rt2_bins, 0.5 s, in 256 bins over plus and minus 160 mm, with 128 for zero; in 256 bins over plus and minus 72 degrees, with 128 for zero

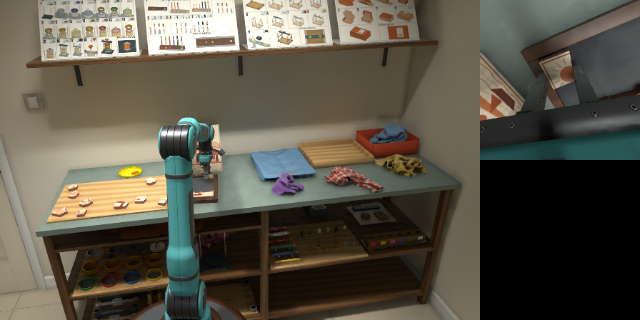R 641 267 36, 0 0 -100, -92 -39 0, 38. Base. Camera -784 -725 905, 79 45 -42, 48 -88 -3

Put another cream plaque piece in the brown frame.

0 130 127 126 128 128 128 180 128 128 128
